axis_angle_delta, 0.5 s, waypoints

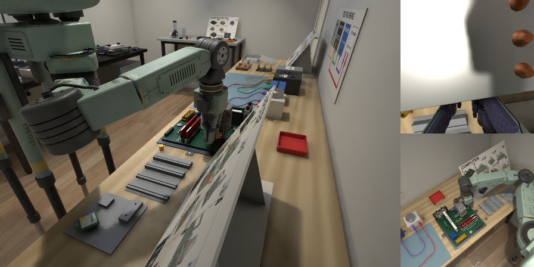R 636 78 60, 0 5 -100, 98 -20 -1, 10. Base. Camera 823 -479 410, -32 80 -51, 93 37 1

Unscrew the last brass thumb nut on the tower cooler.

position: 0.0 -0.2 0.0; rotation: 0.00 -0.05 1.00 43.0; gripper: 2.6
base: 0.0 0.0 0.0
